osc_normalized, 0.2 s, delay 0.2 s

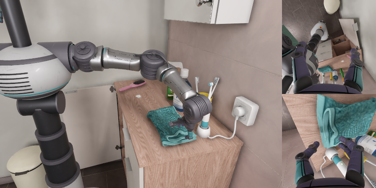R -120 -526 892, 50 -3 -87, 85 19 49, 38, tips 0 -25 96, 8 24 97, -8 24 97. L 261 170 1263, 0 0 -100, 94 -34 0, 83, tips 0 50 96, 8 -49 97, -8 -49 97. Camera -618 -322 1290, 90 -8 -43, -10 -100 -1

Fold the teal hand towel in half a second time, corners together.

[0.103, -0.010, -0.055, 0.021, -0.011, 0.000, 0.40, 0.000, 0.028, -0.006, 0.000, -0.010, -0.003, 0.000, -0.020, -0.003, 0.000, 0.000, 0.000, 0.000, 0.000, 0.000, -1.00, 0.000, 0.000, 0.000, 0.000, 0.000, 0.000, 0.000, 0.000, 0.000]
